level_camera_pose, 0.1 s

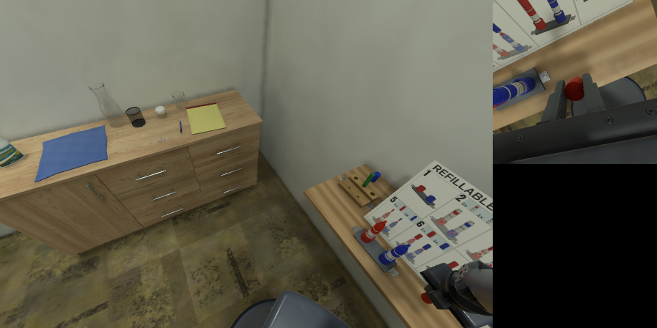R 487 611 84, 31 95 9, 29 -1 -96, 24. Base. Camera 732, 0 75 66, 100 0 0
R622653271531595509529499404024 B500500500

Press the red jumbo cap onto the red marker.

R616646281529595514542500409000
